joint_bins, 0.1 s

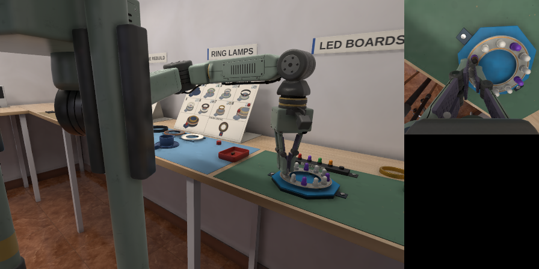R joints -4 99 82 117 79 93 47, 467 -354 876, 0 0 -100, 32 -95 0, 9. Torso joints 618. Base. Camera -129 -317 1096, 92 30 -25, 31 -95 0

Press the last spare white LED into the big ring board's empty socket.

128 127 129 128 129 127 128 1 128 128 128 128
